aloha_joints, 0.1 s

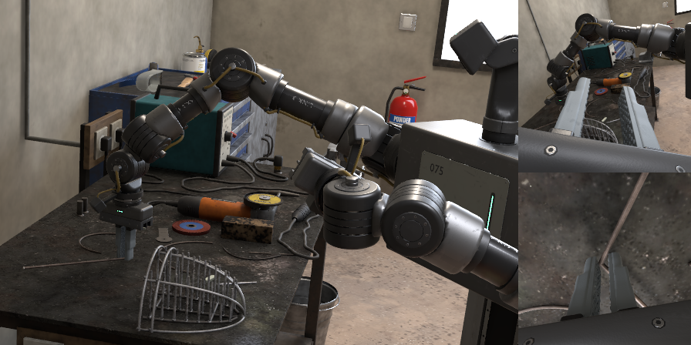R joints -57 136 7 77 -35 34 93, 524 -591 34, 0 1 -100, 50 -87 -1, 10. L joints 89 34 -64 81 -30 68 -122, 529 70 423, -44 -90 4, -82 38 -43, 30. Torso joints 638. Camera 1280 993 728, -55 -79 -27, -83 55 8
[1.546, 0.587, -1.123, 1.420, -0.522, 1.183, -2.138, 0.28, -0.995, 2.378, 0.121, 1.350, -0.608, 0.596, 1.630, 0.09, 0.638]

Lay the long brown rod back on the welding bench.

[1.545, 0.588, -1.122, 1.421, -0.522, 1.183, -2.138, 0.28, -1.034, 2.375, 0.130, 1.341, -0.580, 0.572, 1.612, 0.00, 0.638]
